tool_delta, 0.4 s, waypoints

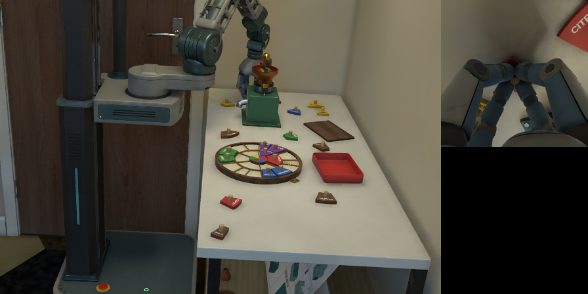R 159 753 2251, -5 100 4, 37 6 -93, 9, tips 0 -13 159, 14 0 159, 0 15 158, -14 0 159. Base. Camera 783, 2 40 92, 100 -6 0

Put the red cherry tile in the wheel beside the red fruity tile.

R514509473500499491491t500515492i481500488m500481489r519500488
